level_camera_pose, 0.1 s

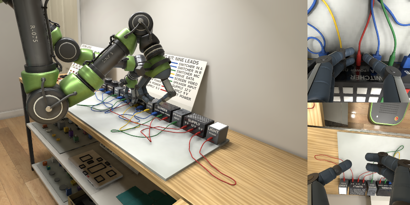R 17 231 657, -1 100 0, -82 -1 58, 25, tips 0 -22 130, 12 20 131, -12 21 131. L -101 405 1152, 0 100 0, -67 0 74, 16, tips 0 17 145, 12 -17 147, -12 -15 146. Base. Camera 447, 2 33 95, 100 -7 0
R504558414499600500418499558025t500500500i500500500m500500500 L475601538500600500433500574016t500500500i500500500m500500500 B500500500

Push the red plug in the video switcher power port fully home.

R504559418499600501418499557028t500499500i500502500 L473599537500600500433500575023t500505501m500495502
